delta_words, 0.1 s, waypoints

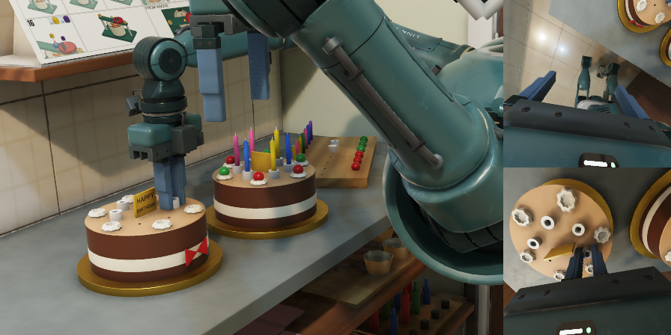R -139 331 1053, 0 100 1, 60 0 80, 17. L -22 139 787, 0 100 0, 39 0 92, 110. Base. Camera 427, -2 27 96, 100 6 0

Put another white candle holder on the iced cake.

R right 0 tipaway 0 open 10 L right 0 B500500500
